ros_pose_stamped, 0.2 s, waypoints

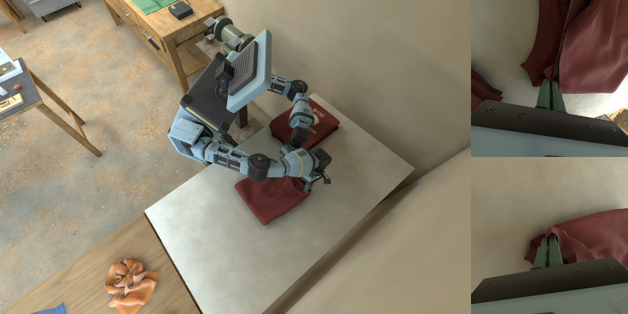R 641 -139 49, 1 -44 -90, -46 -80 38, 3. L 471 -38 51, -19 -32 -93, -47 -80 38, 3. Base. Camera 578 -654 1215, -27 40 -88, 89 45 -7
right_pose: {position: {x: 0.6411, y: -0.1390, z: 0.0489}, orientation: {x: 0.947, y: -0.231, z: 0.059, w: 0.216}}
right_gripper: {position: 0.0032}
left_pose: {position: {x: 0.4706, y: -0.0380, z: 0.0511}, orientation: {x: 0.947, y: -0.257, z: -0.050, w: 0.185}}
left_gripper: {position: 0.0033}
base: {forward: 0.0000, left: 0.0000, turn_left: 0.000}

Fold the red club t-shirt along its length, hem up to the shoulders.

right_pose: {position: {x: 0.6421, y: -0.1368, z: 0.0428}, orientation: {x: 0.945, y: -0.231, z: 0.053, w: 0.225}}
right_gripper: {position: 0.0000}
left_pose: {position: {x: 0.4720, y: -0.0366, z: 0.0436}, orientation: {x: 0.947, y: -0.257, z: -0.050, w: 0.185}}
left_gripper: {position: 0.0000}
